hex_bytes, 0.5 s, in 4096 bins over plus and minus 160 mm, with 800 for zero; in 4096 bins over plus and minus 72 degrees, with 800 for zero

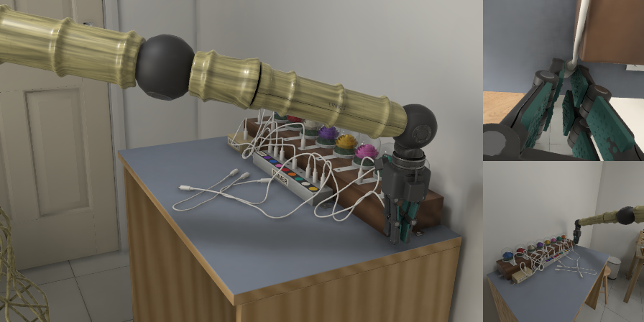R 332 554 1071, -1 100 5, 98 0 21, 11. Base. Camera 591, 1 35 94, 100 -1 0

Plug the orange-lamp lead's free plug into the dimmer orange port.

83B7985E87FE7FC851FFF800800800
